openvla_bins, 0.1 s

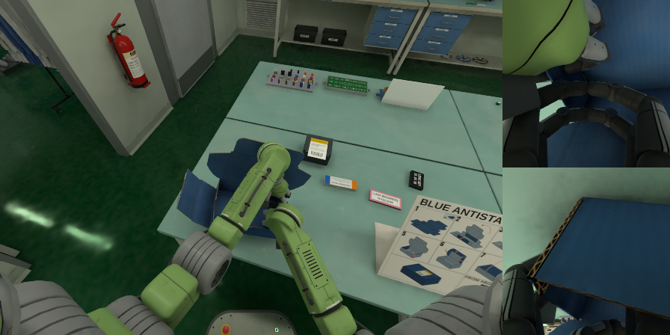R 95 188 815, 2 19 98, -100 -5 3, 5, tips 19 -13 130, 18 8 123, -18 3 118, -18 -18 131. L 81 121 798, 8 58 81, -92 -27 29, 0, tips 18 8 129, 18 -6 129, -18 -5 130, -18 8 129. Base. Head 0 52. Camera 1610, 0 -62 -79

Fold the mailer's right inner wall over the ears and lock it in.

128 128 128 128 128 128 0 128 128 128 128 128 128 128 128 128 128 128 128 128 130 132 128 128 128 0 128 128 128 128 128 128 128 128 128 128 128 128 128 128 128 128 128
